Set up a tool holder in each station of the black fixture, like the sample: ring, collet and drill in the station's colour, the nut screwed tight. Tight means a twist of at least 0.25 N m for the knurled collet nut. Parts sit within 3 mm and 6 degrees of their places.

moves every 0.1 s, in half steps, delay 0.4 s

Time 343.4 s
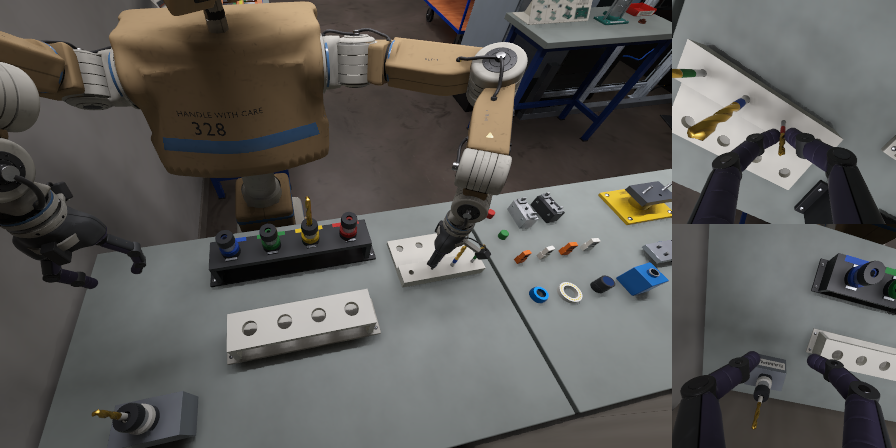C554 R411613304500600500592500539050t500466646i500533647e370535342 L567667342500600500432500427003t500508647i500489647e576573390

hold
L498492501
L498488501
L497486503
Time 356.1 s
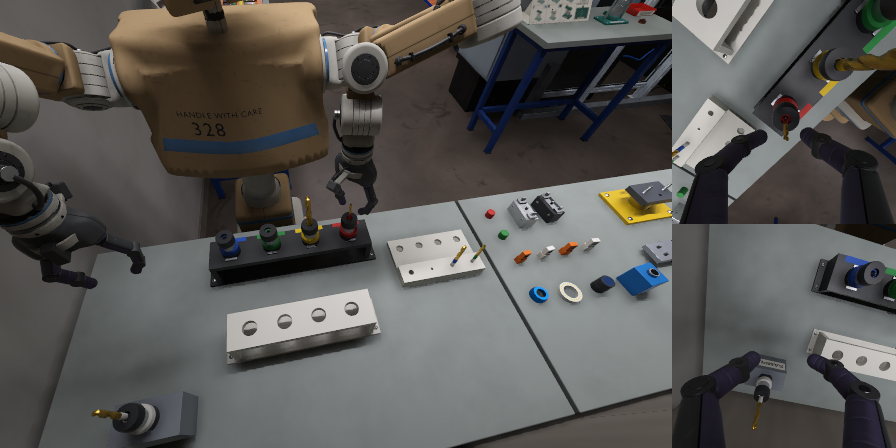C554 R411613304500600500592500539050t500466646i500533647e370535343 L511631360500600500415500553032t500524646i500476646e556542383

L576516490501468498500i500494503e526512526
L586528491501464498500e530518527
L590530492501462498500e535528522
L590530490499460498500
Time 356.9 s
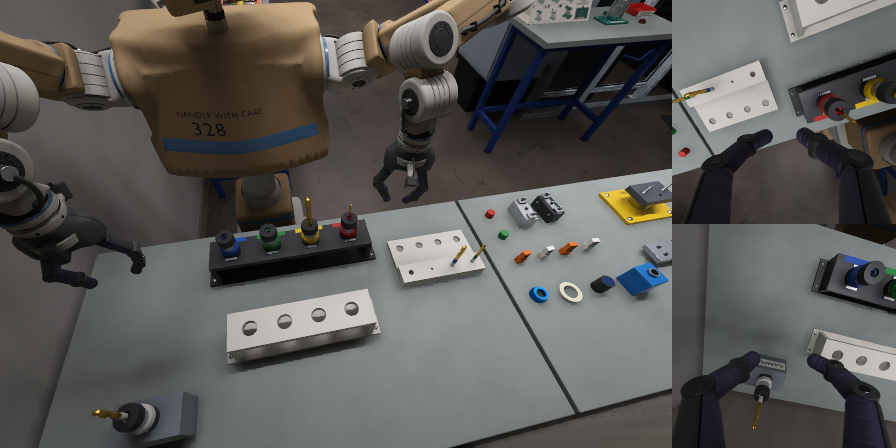C554 R411613304500600500592500539050t500466646i500533647e370535343 L537624356499600501400499506025t500522646i500480647e567541400

L591530488499460498500
L595532487499460496500
L599532488499460496500
L597532488499462498500
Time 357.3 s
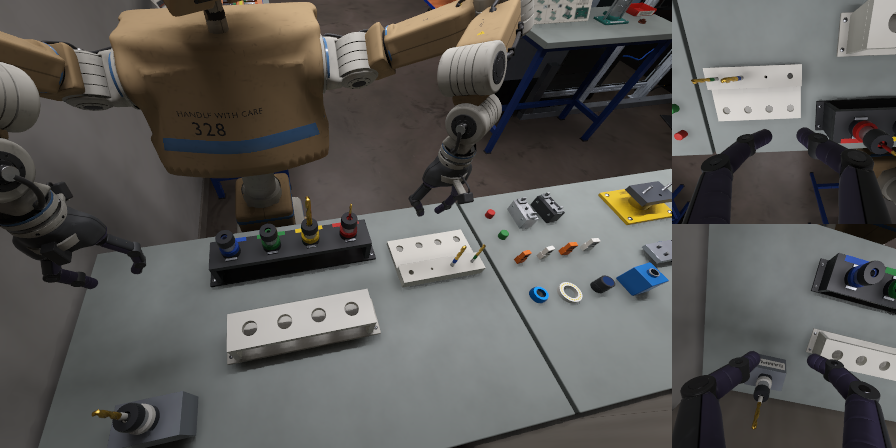C554 R411613304500600500592500539050t500466646i500533647e370535343 L557631354498600500403498477026t500522646i500480647e573549404

L597536488499462498500
L584550488499464496500
L565564489499468496500
L537584496499480498500e508564473
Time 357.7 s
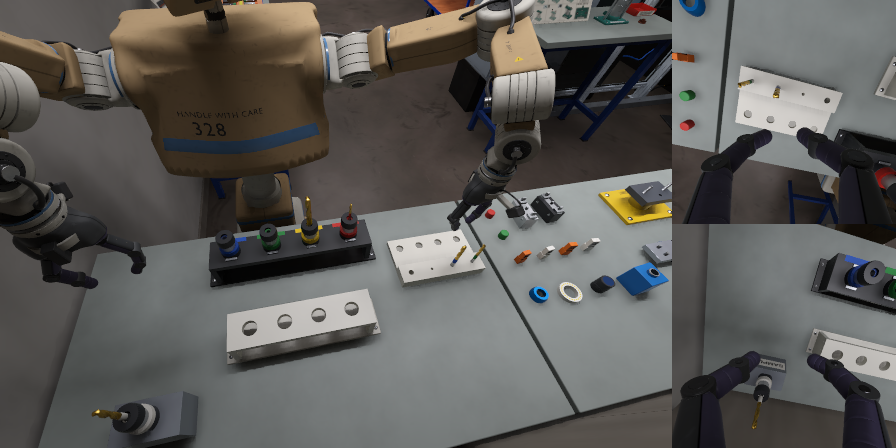C554 R411613304500600500592500539050t500466646i500533647e370535343 L581639350498600500416499446026t500522646i500480647e577557402

L513592499499490498500e511572484
L501578502e507558490
L496554501e505540495
L495526503
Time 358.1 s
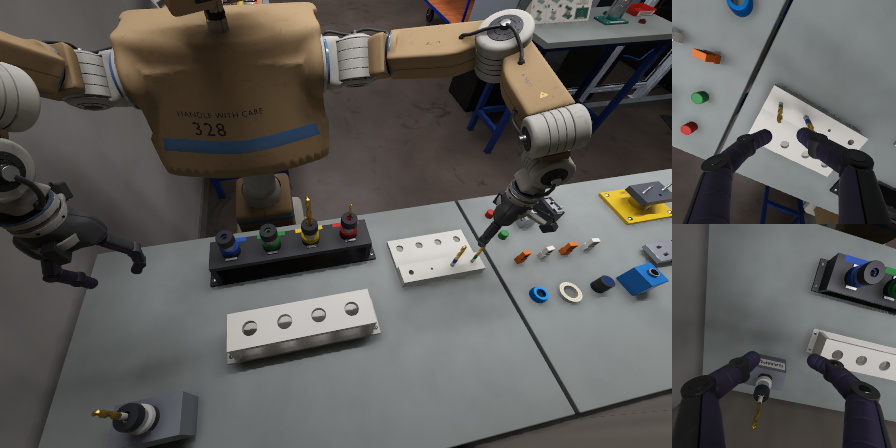C554 R411613304500600500592500539050t500466646i500533647e370535343 L595653348499600501429499429026t500522646i500480647e577566396

hold
hold
hold
hold
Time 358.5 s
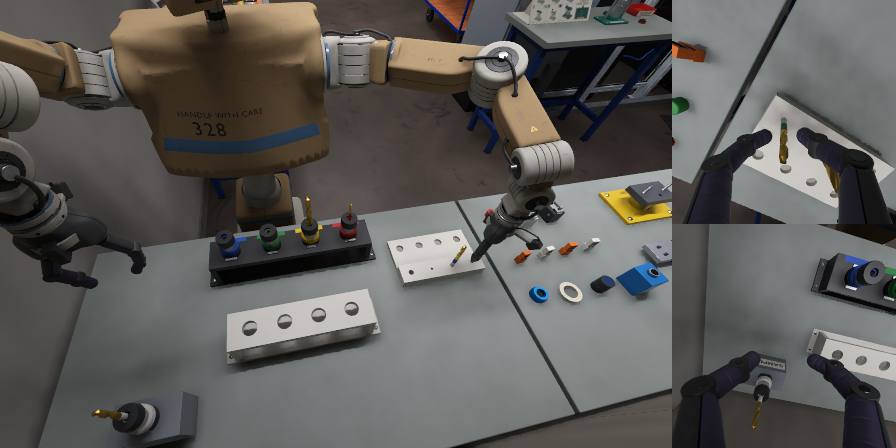C554 R411612304500600500592500539050t500466646i500533647e370535343 L595666348499600501431500428026t500522646i500480647e578574395

hold
L496496501
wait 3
L498498501
L497502503t500495500i500505500
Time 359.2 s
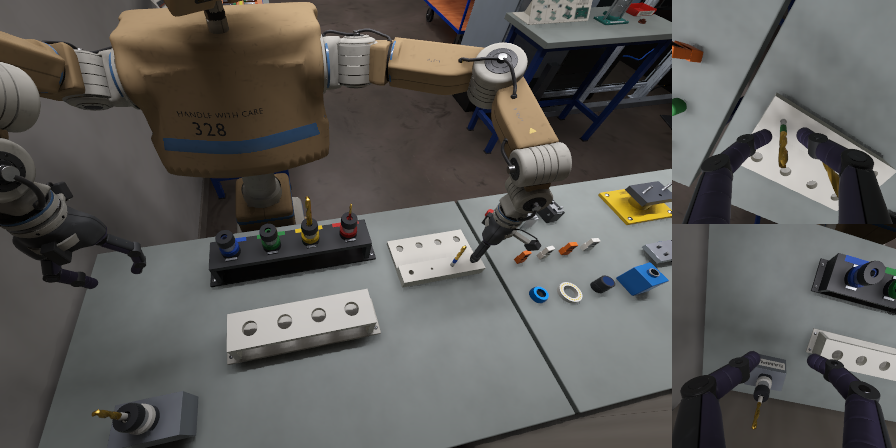C554 R411613304500600500592500539050t500466646i500533647e370535343 L595666348500600500430500428026t500522646i500480647e579575396

L497502503
Lt500495500i500505500
Lt500495500i500506500
Lt500495500i500505500
Lt500495500i500506500
Lt500495500i500506500
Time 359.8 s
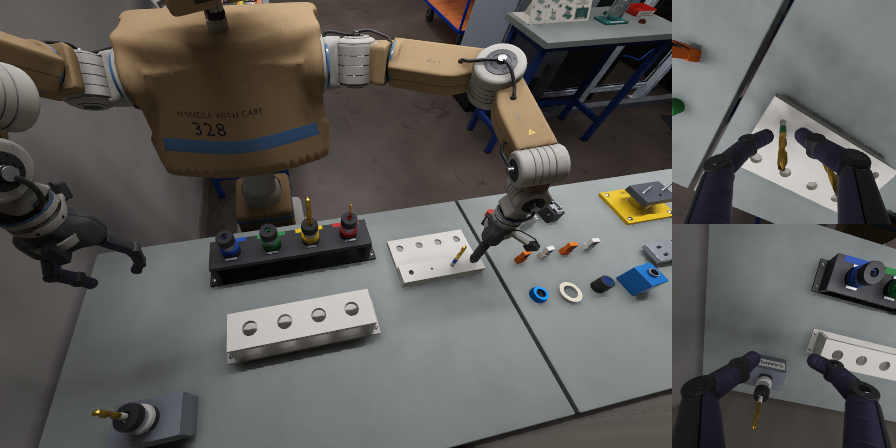C554 R411613304500600500592500539050t500466646i500533647e370535343 L595667348500600500430500428018t500518646i500483647e579576395

Lt500495500i500506500
Lt500499499i500503499
Lt500496497i500507496
Lt500493496i500512494
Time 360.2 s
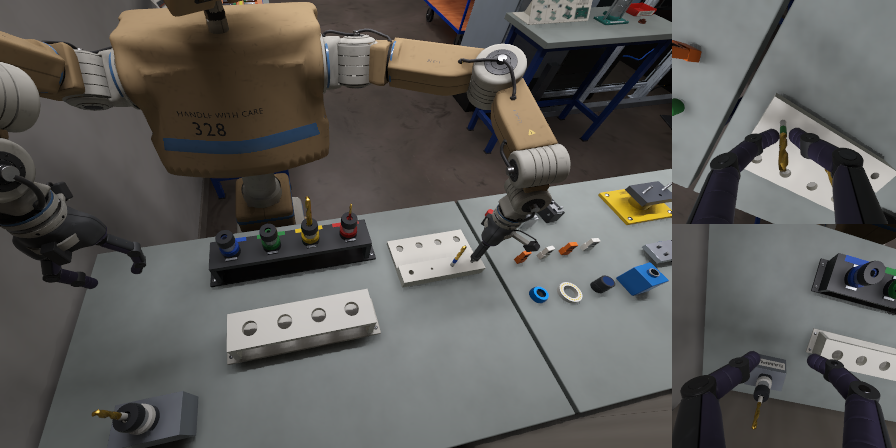C554 R411613304500600500592500539050t500466646i500533647e370535343 L595667348500600500430500428008t500513646i500488647e579576395

hold
Lt500492497
hold
hold
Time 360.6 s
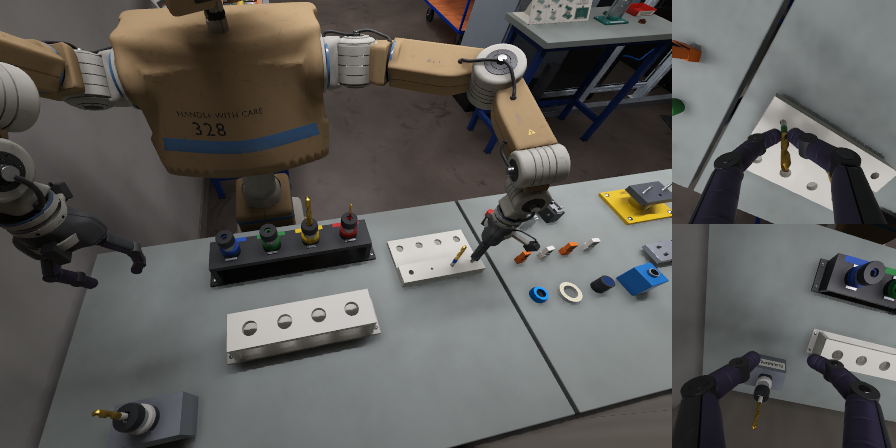C554 R411613304500600500592500539050t500466646i500533647e370535343 L595667348500600500430500428004t500511646i500491646e579576395

L498492501
L498488501
L497486503
L497486503
L498488501
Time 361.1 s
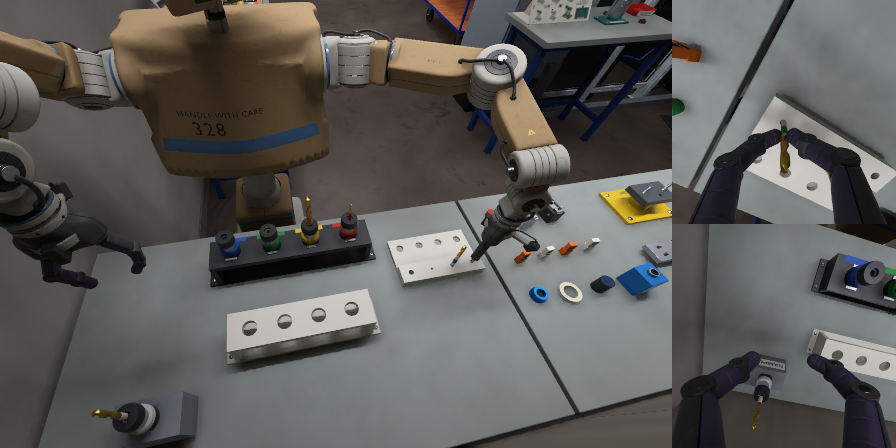C554 R411613304500600500592500539050t500466646i500533647e370535343 L595667348500600500430500428003t500510646i500491646e579575395

hold
hold
hold
L497478503
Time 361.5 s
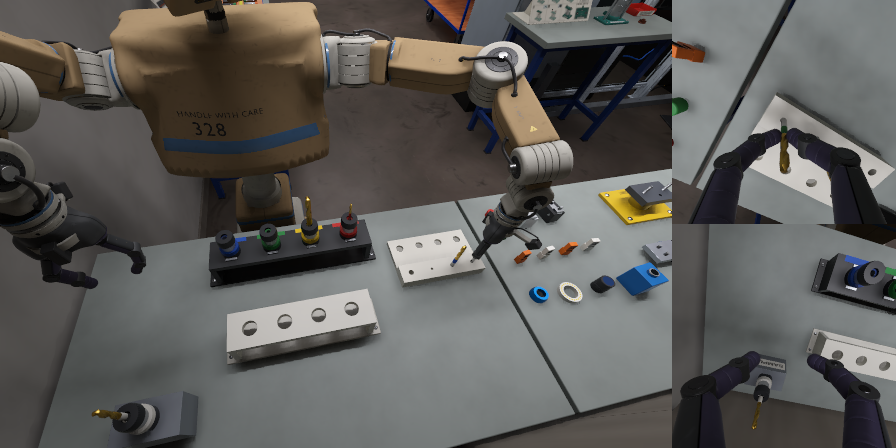C554 R411613304500600500592500539050t500466646i500533647e370535343 L595665348500600500430500428003t500510646i500491646e579575396

L497456503
L495438503499498498500
L495430503501496498500
L493426502500494500500
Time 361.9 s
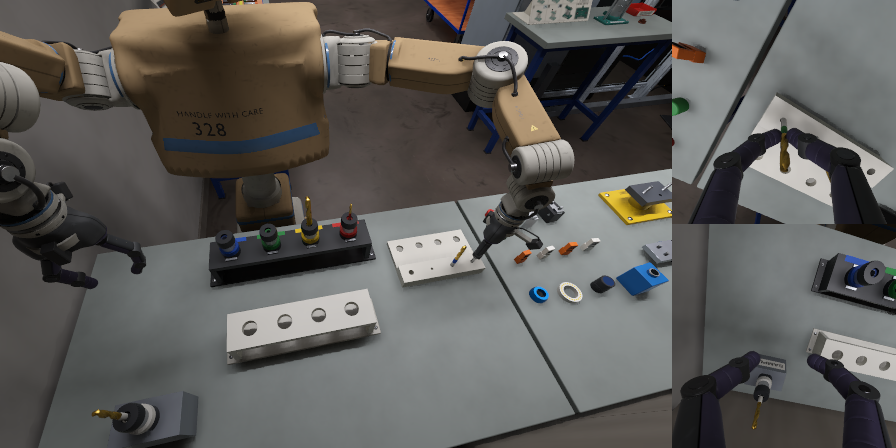C554 R411613304500600500592500539050t500466646i500533647e370535343 L595664348500600500430500428003t500510646i500491646e579574396

L490424499500494500500e488462492
L485426500502494501500e482454489
L482424499502494501500e479450486
L473428494502494501500e477450487
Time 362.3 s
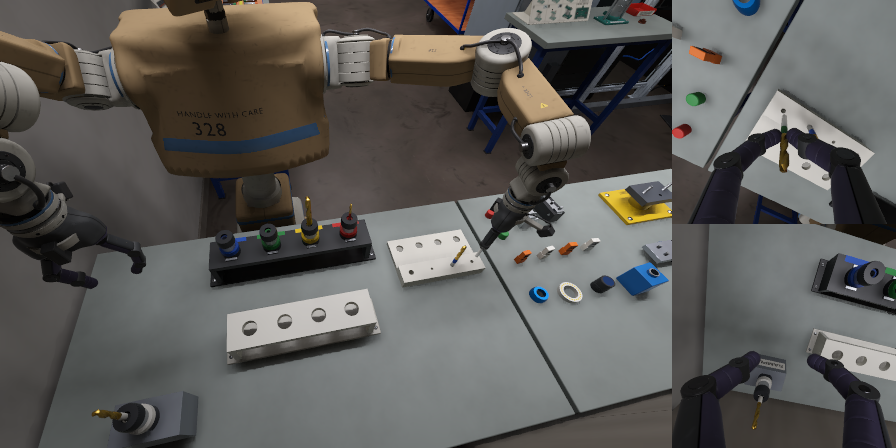C554 R411613304500600500592500539050t500466646i500533647e370535343 L595652348501600499432500427003t500510646i500491646e579570398

L458436492502492501500e475452487
L437450486500492500500e477460487
L420468482500492500500e479470486
L410478481500492500500e476470481
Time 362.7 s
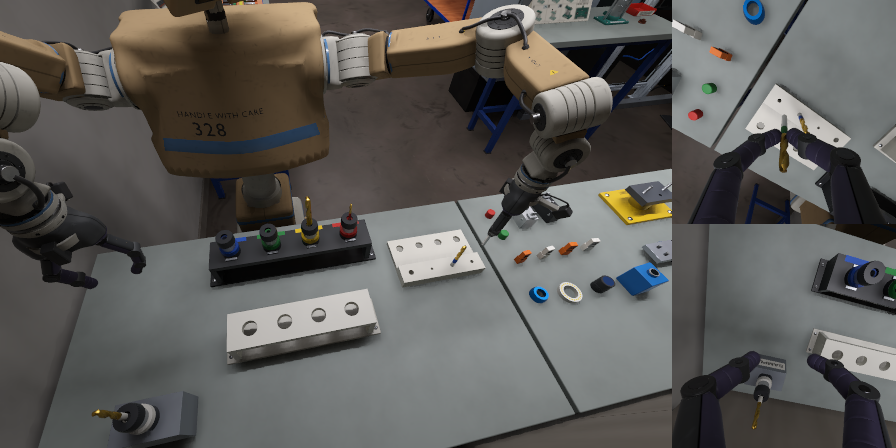C554 R411613304500600500592500539050t500466646i500533647e370535343 L592636347500600499435499424003t500510646i500491646e576560398

L404482481499490502500e477476479
L403484483499490502500e473476478
L400486486501490502500e470474475
L401484491499490502500e470478473
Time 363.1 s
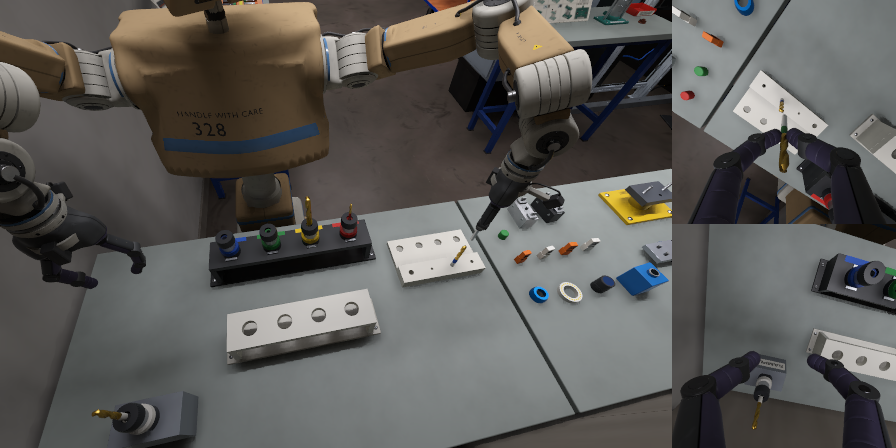C554 R411612304500600500592500539050t500466646i500533647e370535343 L578627343501600499440500420003t500510646i500491646e572552397

L401484491499490502500
L400484493499490502500
L398484494499490502500
L399486498499490502500e456474471
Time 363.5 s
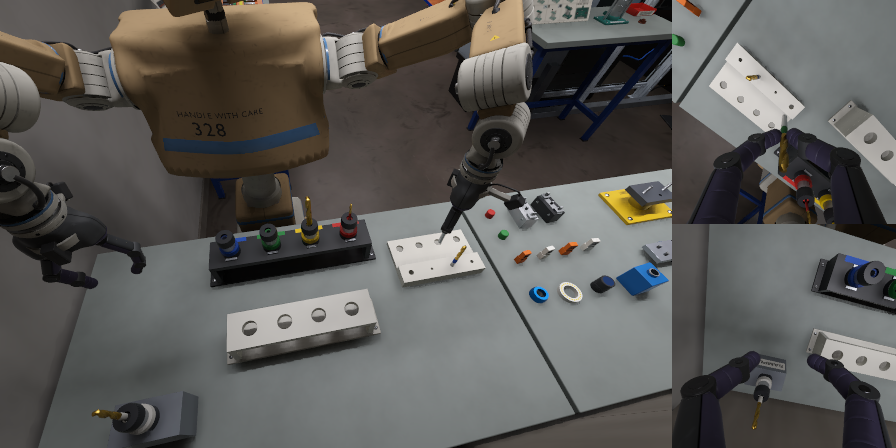C554 R411612304500600500592500539050t500466646i500533647e370535343 L558625340500600500446500416003t500510646i500491646e567546393

L398486500499490502500e449470473
L401484505501490502500
L400484507501490502500
L400484509499490502500
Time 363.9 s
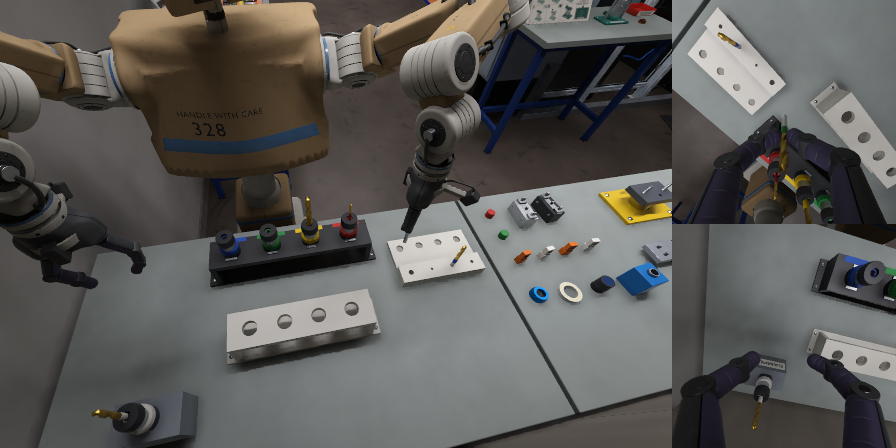C554 R411613304500600500592500539050t500466646i500533647e370535343 L537622338500600499453500412003t500510646i500491646e560542388

L404484510499490502500
L405484513499490502500
L404486517499490502500
L403486520499490502500e439488479
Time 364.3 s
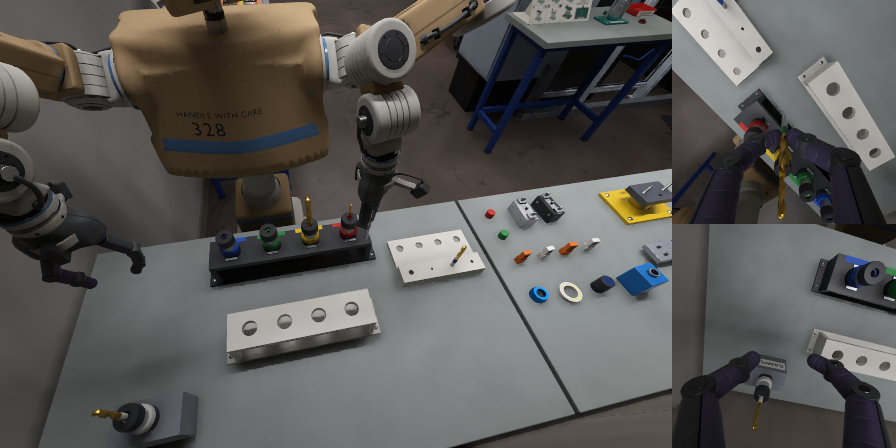C554 R411613304500600500592500539050t500466646i500533647e370535343 L513619339500600500460500408003t500510646i500491646e547536381

L405486521499492502500
L408484524501492502500
L407486526501492502500
L407494528499492502500
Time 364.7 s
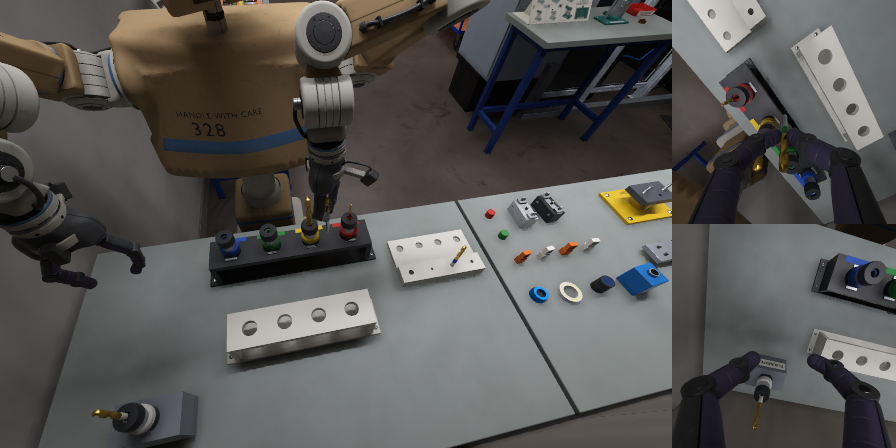C554 R411613304500600500592500539050t500466646i500533647e370535343 L492616342500600499467499405003t500510646i500491646e535534376

L415506528499492502500
L435530523499494502500
L460550516500494500500
L483552510
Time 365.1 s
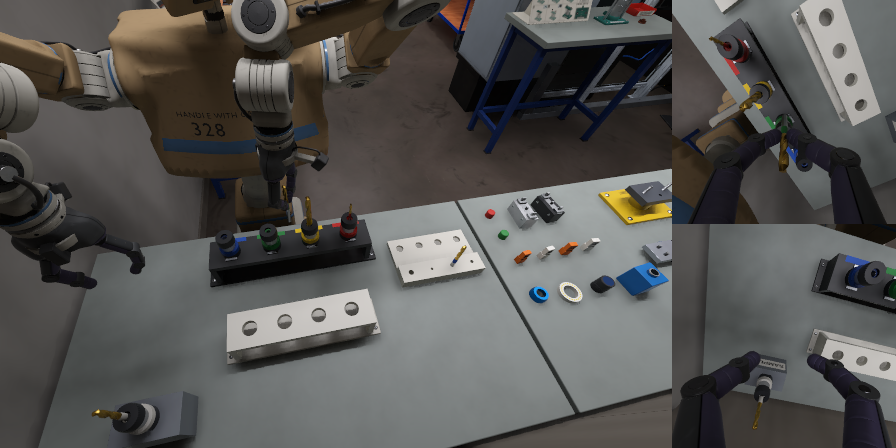C554 R410613304500600500592500539050t500466646i500533647e370535343 L472614347500600499473499404003t500510646i500491646e521532372

L496544505499498502500
L501524504
hold
L501498502
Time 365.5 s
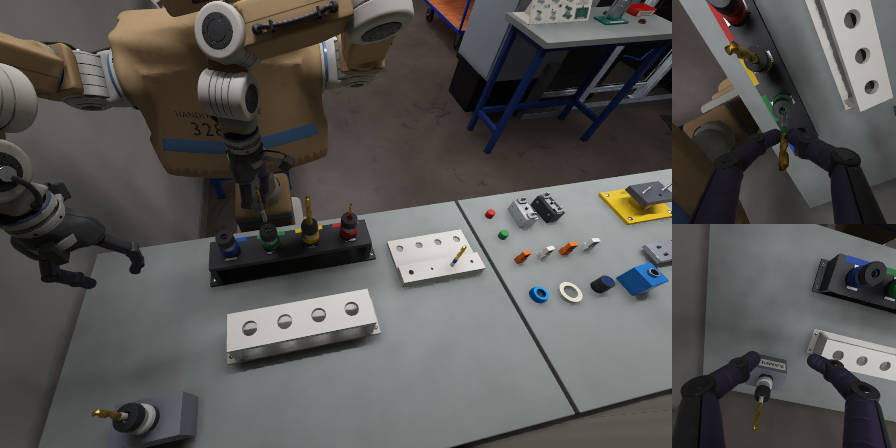C554 R410613304500600500592500539050t500466646i500533647e370535343 L462622350500600499477500403003t500510646i500491646e513536369

hold
hold
hold
L503498503
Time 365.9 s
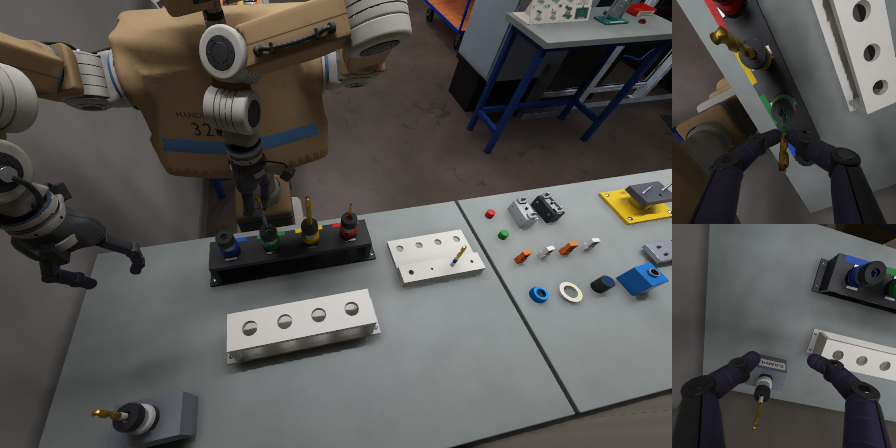C554 R410613304500600500592500539050t500466646i500533647e370535343 L461627351499600499478499403003t500510646i500491646e512539366

L505498504
L505498504
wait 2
L501508502502500501500
L501516502504500499500
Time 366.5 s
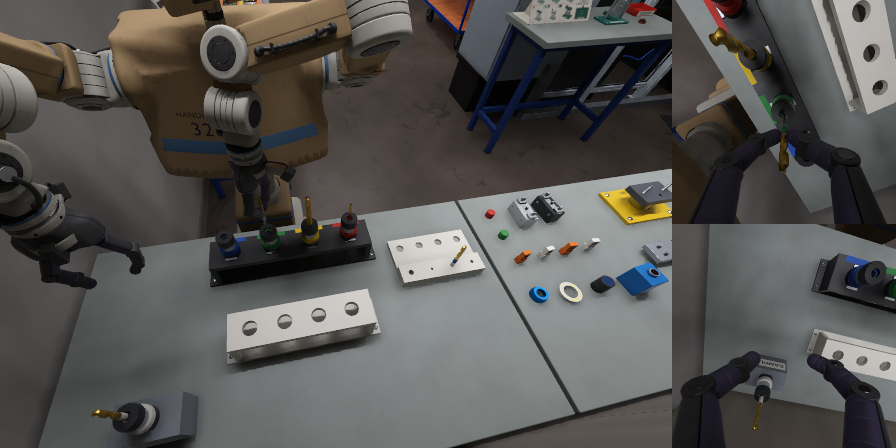C554 R410613304500600500592500539050t500466646i500533647e370535343 L462627351499600499478499403003t500510646i500491646e513539366

L501518502
L501516504
L501514504e497506495
L501512504e499504498
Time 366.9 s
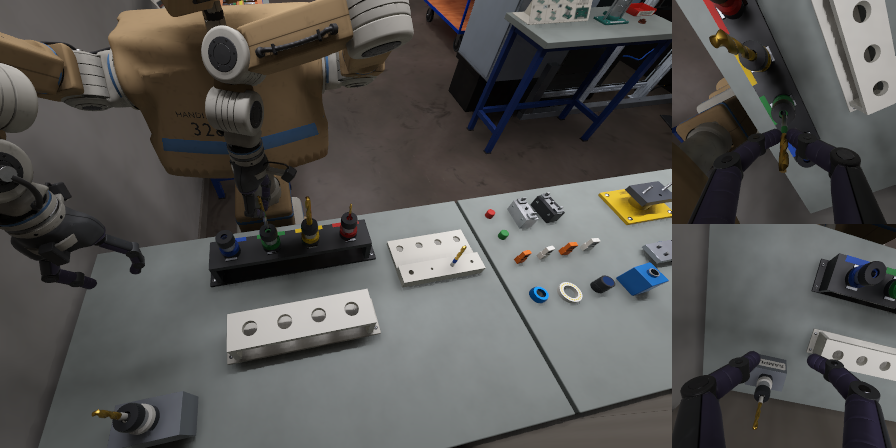C554 R410613304500600500592500539050t500466646i500533647e370535343 L462628351499600500478500403003t500510646i500491646e513540365

L501506502
L501502502
hold
hold
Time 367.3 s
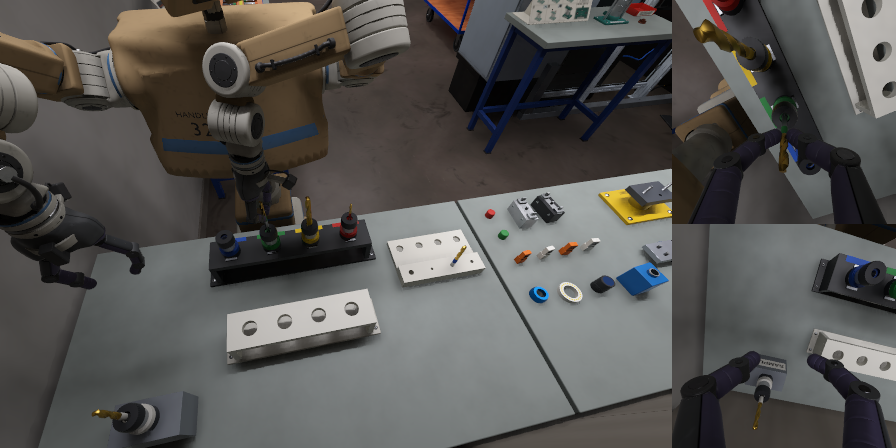C554 R410613304500600500592500539050t500466646i500533647e370535343 L462632351500600501478501403003t500510646i500491646e512542364

L501512502
L501526502
L501530502
L501528504
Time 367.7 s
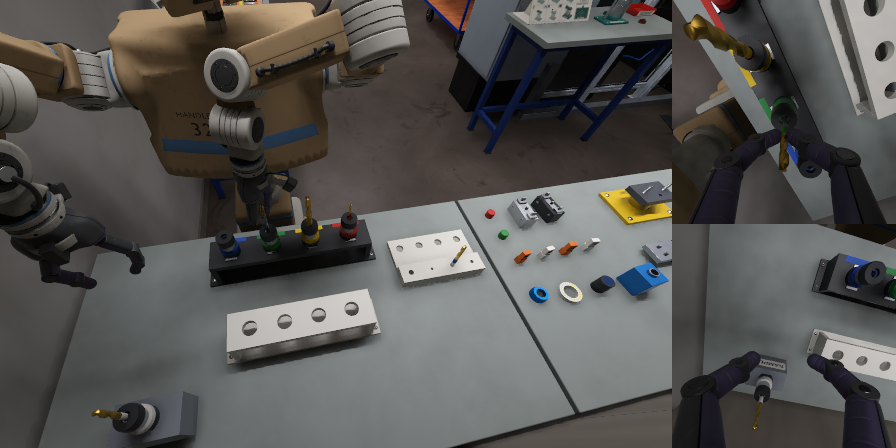C554 R410613304500600500592500539050t500466646i500533647e370535343 L462633351500600501478501403003t500510646i500491646e512542364

L501514504
hold
L501498502
hold
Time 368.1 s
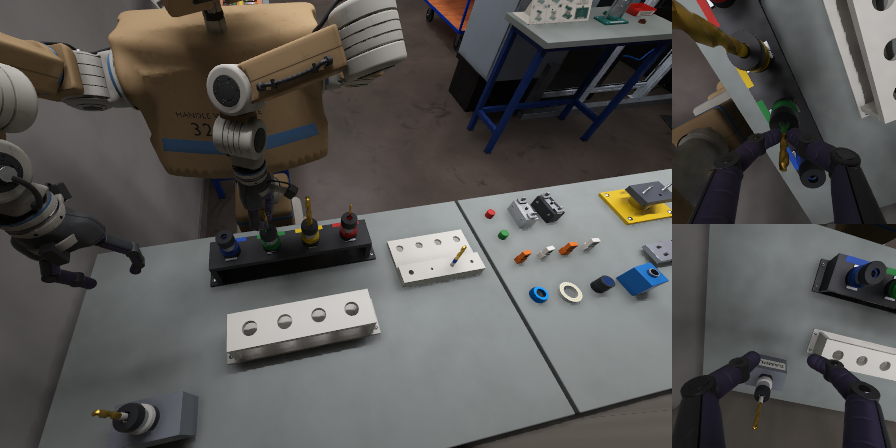C554 R410613304500600500592500539050t500466646i500533647e370535343 L462639351500600501478501403003t500510646i500491646e511546361

Lt500495498i500508496
Lt500498499i500503499
Lt500501500i500499500
Lt500503500i500497500
Lt500505500i500495500
Lt500518500i500482500
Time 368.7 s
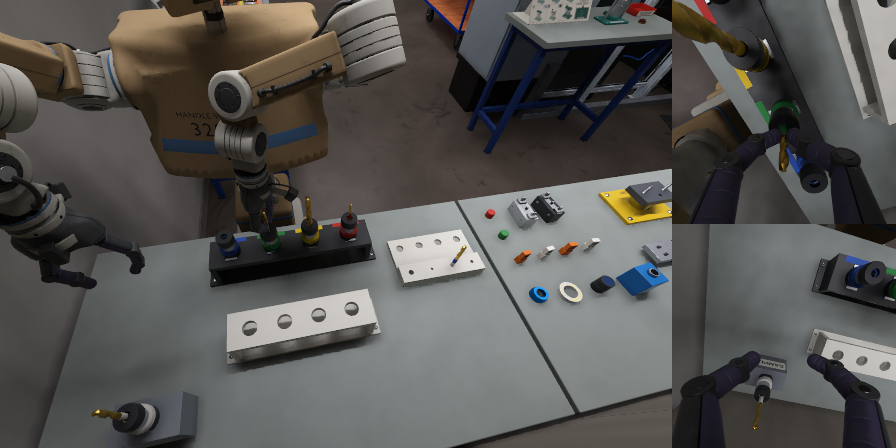C554 R410613304500600500592500539050t500466646i500533647e370535343 L462640351500600501478501403005t500511646i500490647e511547361

Lt500522500i500477500
Li500481500
hold
hold
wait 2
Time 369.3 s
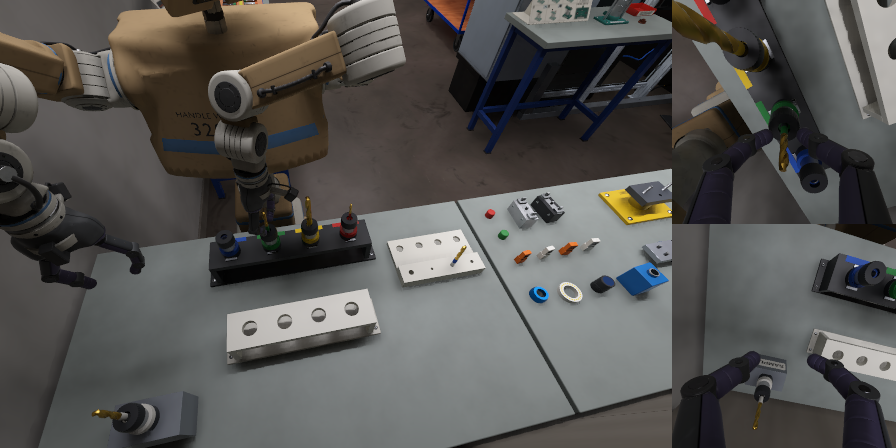C554 R410613304500600500592500539050t500466646i500533647e370535343 L462640351500600501478501403033t500526646i500476647e511547361

L501500502500490500500
L501502502500478500500
L501502502498466499500
L501504502498460499500
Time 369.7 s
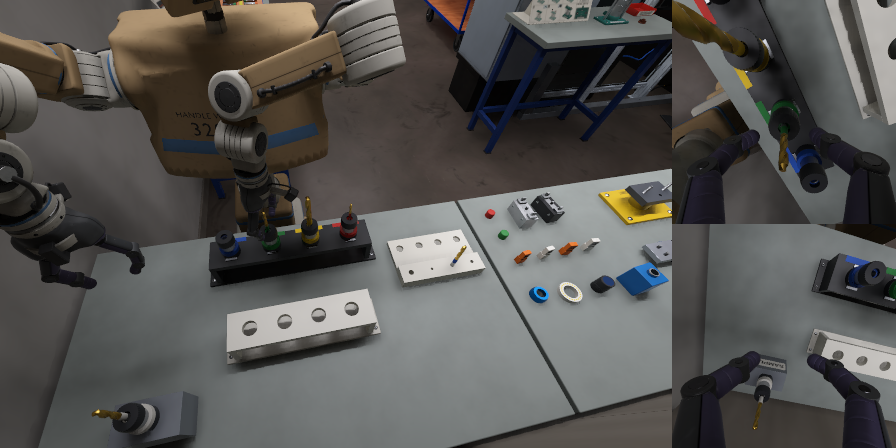C554 R410613304500600500592500539050t500466646i500533647e370535343 L462640351500600501478501403053t500535646i500466647e511547361

L501514504498470499500
L501526502500482500500
L501530502500490500500
L499528502t500496501i500505500
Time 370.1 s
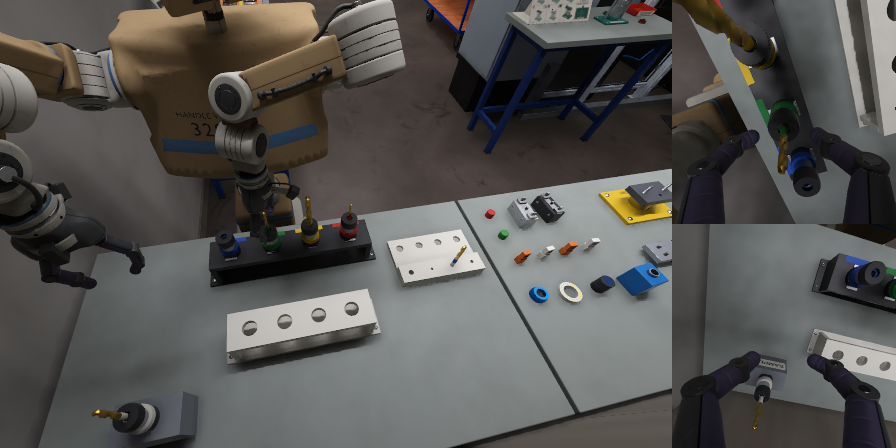C554 R410613304500600500592500539050t500466646i500533647e370535343 L462641350500600501492501400053t500535646i500466647e511548360

L501518502
Lt500495500i500505500
Lt500494500i500505500
Lt500494500i500506500
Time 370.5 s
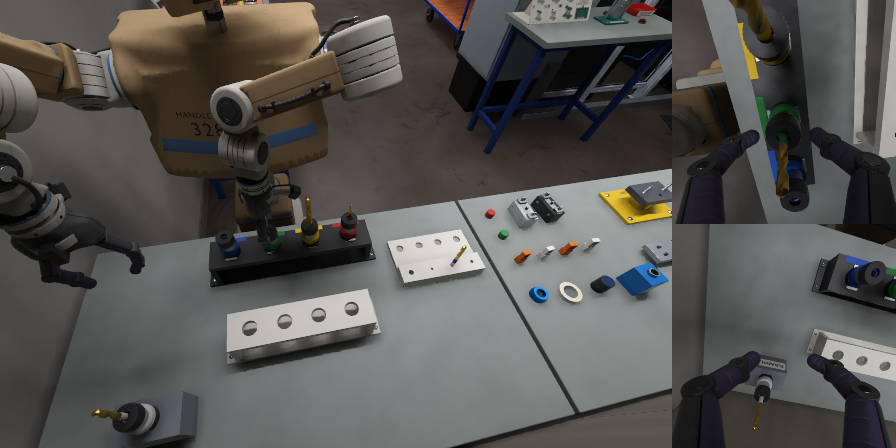C554 R410613304500600500592500539050t500466646i500533647e370535343 L462646350500600501509501400053t500535646i500466647e510552358

Lt500495500
Lt500494500i500501500
Lt500494498i500510497
Lt500483494i500526491
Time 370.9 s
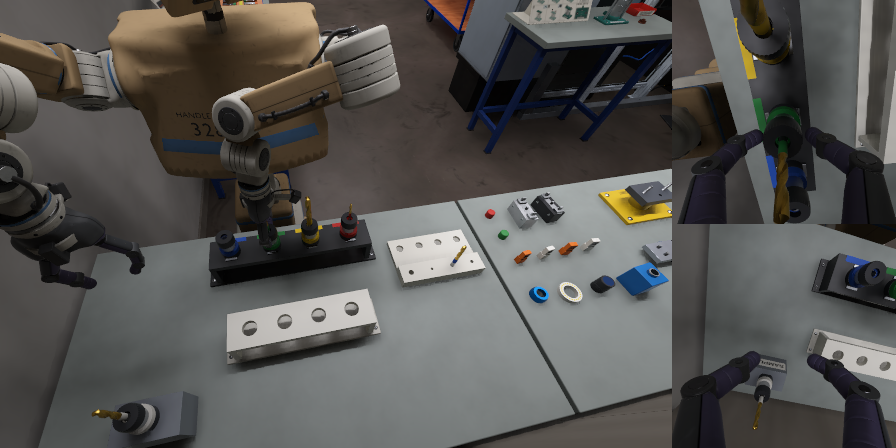C554 R410613304500600500592500539050t500466646i500533647e370535343 L462648350500600500509500400043t500530646i500471647e510554357

L501498504t500474489i500539482
L501498504500508500500t500473488i500542480
L501496502500542500500t500472487i500542479
L501496502500578500500i500541480e493482509
L501496504500596500500t500472488
L501496504500600500500
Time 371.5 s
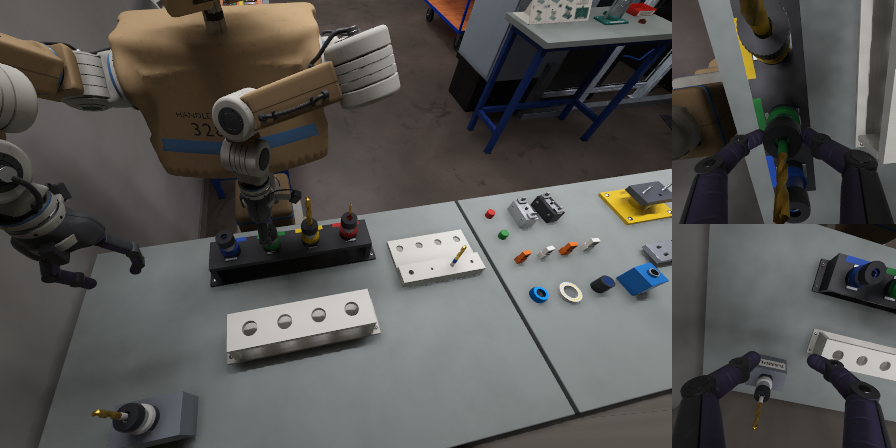C554 R410613304500600500592500539050t500466646i500533647e370535343 L462648350500600500509500400034t500525646i500474646e510554357

L501496504499602502500
L503496503499600502500
L503496503500600500500
L503496503500600500500e488480511
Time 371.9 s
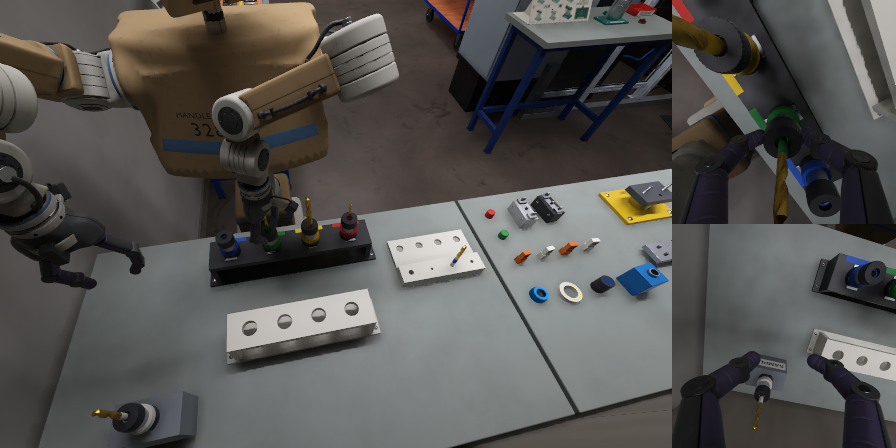C554 R410613304500600500592500539050t500466646i500533647e370535343 L462648350500600501454501411034t500524646i500474646e508550359

L503496503500600500500
L503496503498600501500
L503496503499602502500
L503496503500602500500
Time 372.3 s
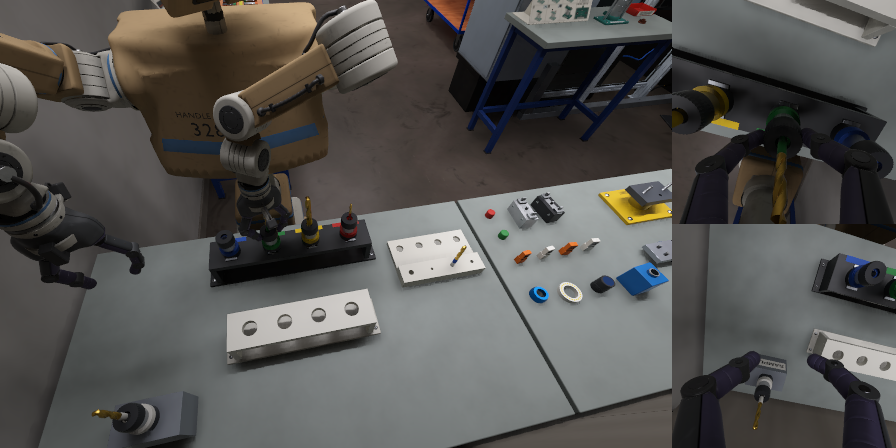C554 R410613304500600500592500539050t500466646i500533647e370535343 L462648350500600501406500466034t500524646i500474646e507547361

L504496501500600500500
L504496501500594500500
L504496501498558499500
L504496501498524499500
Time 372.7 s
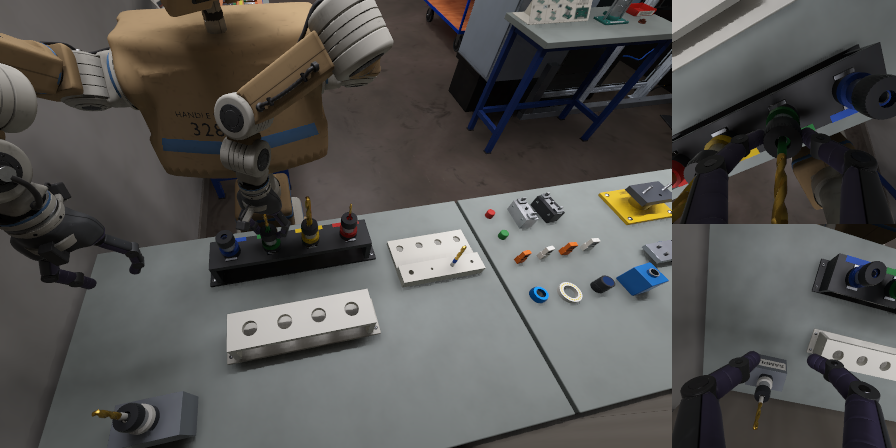C554 R410613304500600500592500539050t500466646i500533647e370535343 L462648351499600500408499539034t500524646i500474646e505544363

hold
hold
Lt500478492i500532487
Lt500492498i500512497
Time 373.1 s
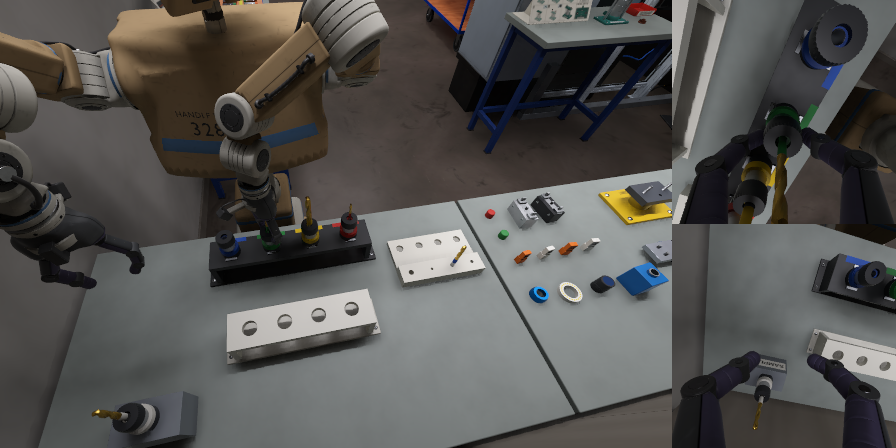C554 R410613304500600500592500539050t500466646i500533647e370535343 L462648351500600500440500580034t500524646i500474646e503542364

Lt500501500i500499500
Lt500503500i500497500
Lt500504500i500495500
Lt500508500i500491500
Lt500508499i500493500
Li500496500
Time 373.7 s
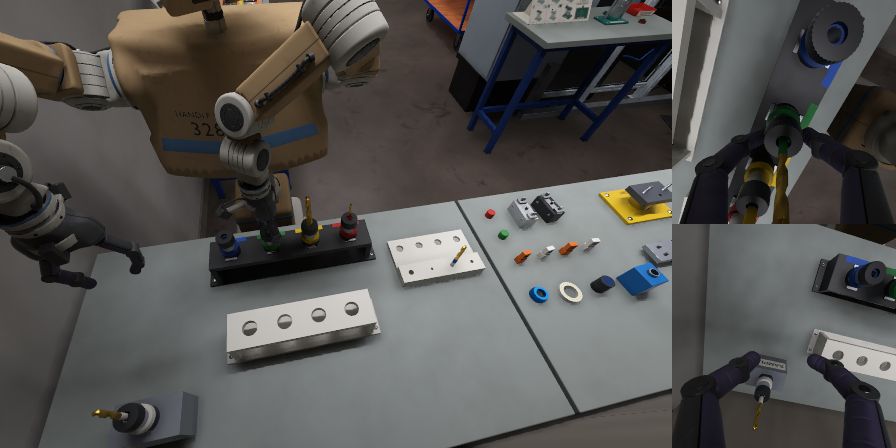C554 R410613304500600500592500539050t500466646i500533647e370535343 L462648351500600500440500580037t500527646i500473647e503542364

Lt500501500
hold
hold
hold
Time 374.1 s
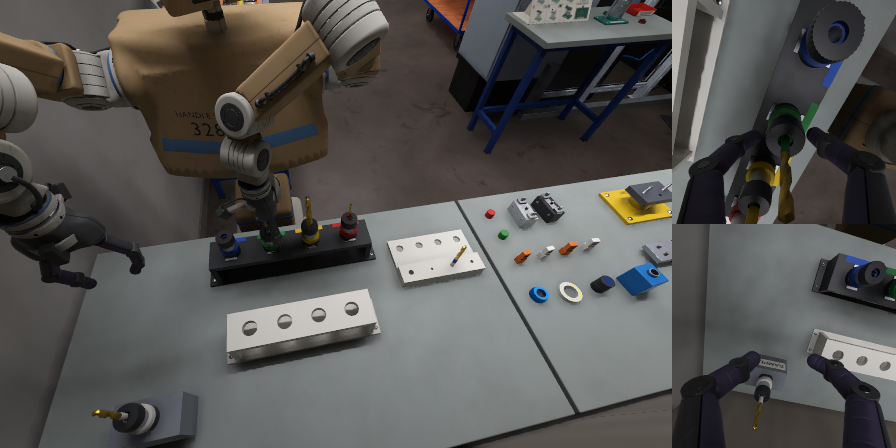C554 R410613304500600500592500539050t500466646i500533647e370535343 L462648350500600500441500580053t500535646i500466647e503542364

hold
L501478502
L501454502500498500500t500494500i500506500e509472519
L503426505500492500500t500488500i500512500e516456532
L503406503500486500500t500491500i500509500e524450540
L508394502500484500500t500492498i500512497e526450547
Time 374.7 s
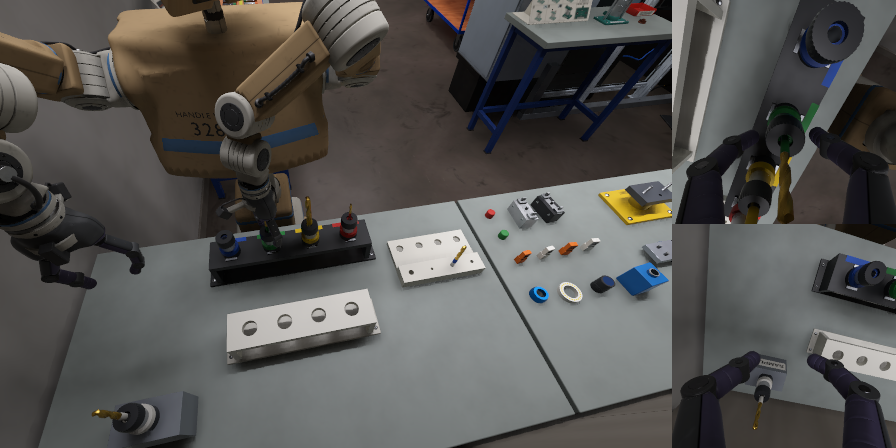C554 R410613304500600500592500539050t500466646i500533647e370535343 L462647350500600500441500580053t500535646i500465647e504541365

L512388501502482501500t500497500i500504500e528452549
L520390502502480501500t500491497i500513496
L531404502501480498500t500499501i500499501
L545436502501484498500t500492498i500512497
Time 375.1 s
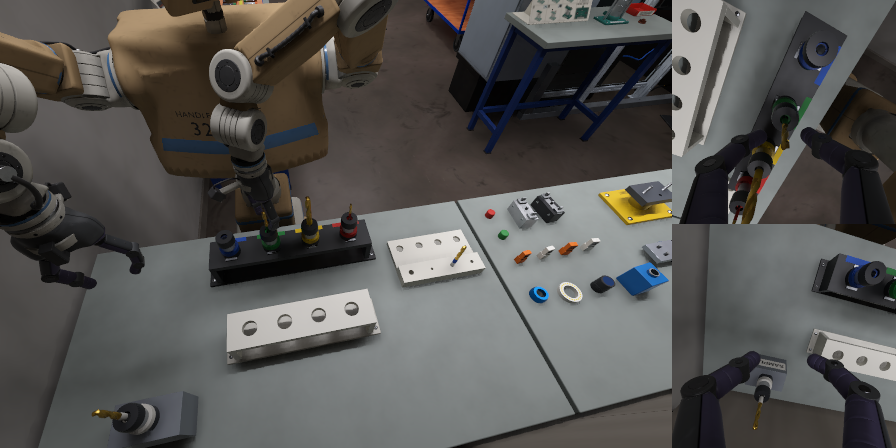C554 R410613304500600500592500539050t500466646i500533647e370535343 L463628350500600499434500575033t500525646i500476646e508530374

L560472500502486501500t500503502i500495502
L584504497502482501500t500503501
L601522497501480498500
L606530499501478498500
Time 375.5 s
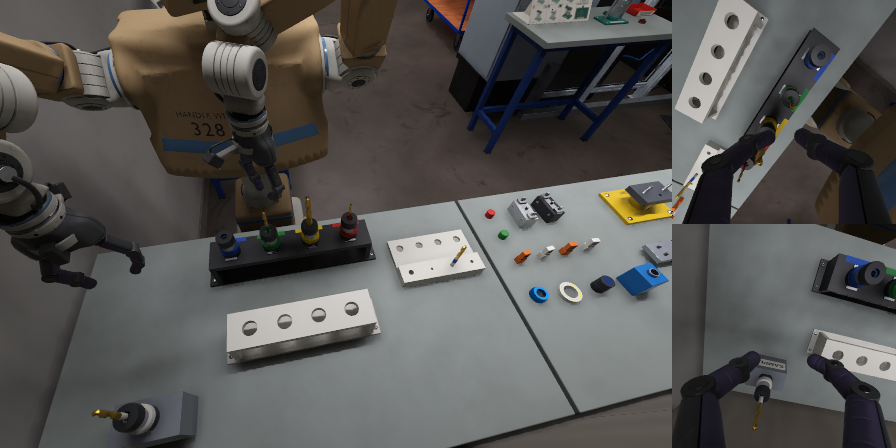C554 R410613304500600500592500539050t500466646i500533647e370535343 L469609350500600499425500566021t500520645i500482645e516522384

L606532499500476500500
L606530501500476500500
L606530499499478498500
L606530499499478498500e570536509
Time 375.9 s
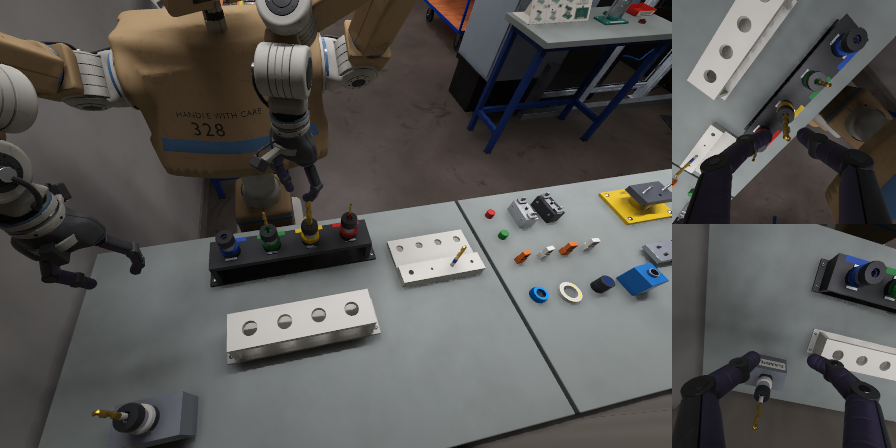C554 R410613304500600500592500539050t500466646i500533647e370535343 L486612349499600500417500556026t500522646i500479646e527523385

L604530498501476498500e575548507
L604530498501476498500e568550509
L607532497499478498500e565552512
L605530496499478498500e556548516
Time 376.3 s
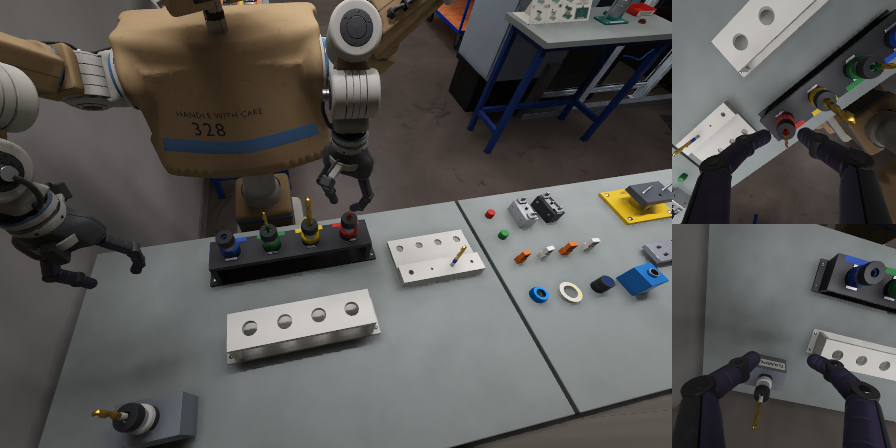C554 R410613304500600500592500539050t500466646i500533647e370535343 L512620348499600500408499539028t500523646i500478646e548530389

L604530498499478498500
L606530499501478496500
L605530496501478496500
L604528494499480498500
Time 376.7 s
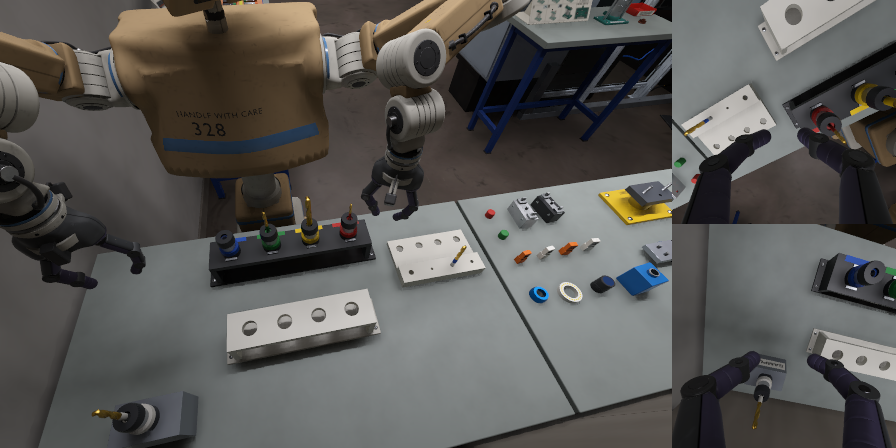C554 R411613304500600500592500539050t500466646i500533647e370535343 L532626348498600500403498525028t500523646i500478646e560539391

L605528496499478498500
L605530496499474498500
L597536496499472498500
L576554495497478497500
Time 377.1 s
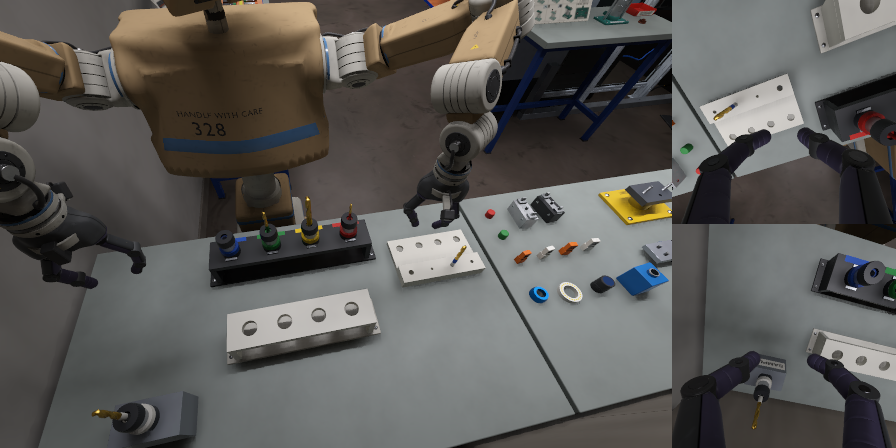C554 R411613304500600500592500539050t500466646i500533647e370535343 L554633347499600501400498509028t500523646i500478646e569547396

L551574496497486495500e515556483
L524588496499496498500e516570482
L506592500499504498500e513572483
L498576499499506498500e508556488
